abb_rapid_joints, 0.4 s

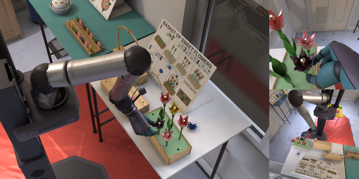R joints 27 71 19 122 44 -71 48, 444 -157 924, 61 -8 -78, -16 -99 -3, 13, tips 15 26 125, 15 65 126, 6 44 72, -10 41 64, -22 39 58. Torso joints 876. Base. Camera 10 -904 2284, 26 57 -78, 91 -41 0
MoveAbsJ [27.3,70.8,19.2,122.3,43.5,-70.9,47.6], vmax, fine, tool0;
g_MoveTo 13.1;
Set_thumb [14.8,26.1,124.8];
Set_index [15.3,64.7,125.6];
Set_middle [6.5,43.8,72.2];
Set_ring [-10.0,40.8,63.8];
Set_little [-21.8,39.3,57.8];
Set_torso [876.3];
Set_base [0.0,0.0,0.0];

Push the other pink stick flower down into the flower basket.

MoveAbsJ [29.4,59.7,22.4,131.4,47.4,-70.0,45.7], vmax, fine, tool0;
g_MoveTo 11.7;
Set_thumb [14.8,28.1,124.8];
Set_index [15.3,65.7,125.6];
Set_middle [6.4,43.8,73.4];
Set_ring [-10.0,39.8,66.2];
Set_little [-21.6,39.3,58.9];
Set_base [-0.1,0.0,0.0];
